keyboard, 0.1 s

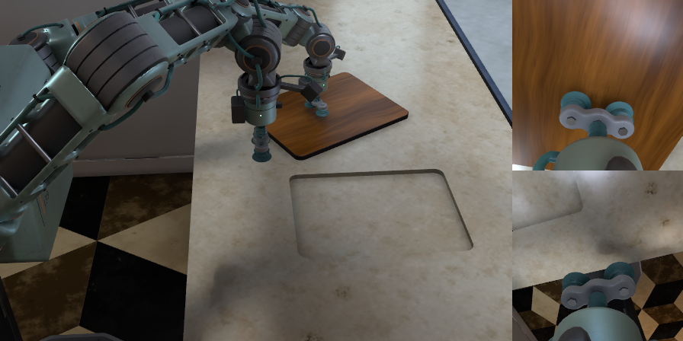R -9 681 968, 0 100 0, 4 0 -100, 40. L 129 938 1502, 1 100 1, 53 0 -85, 0. Camera 1727, -2 60 80, 100 3 0

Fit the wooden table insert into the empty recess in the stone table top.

L> f3
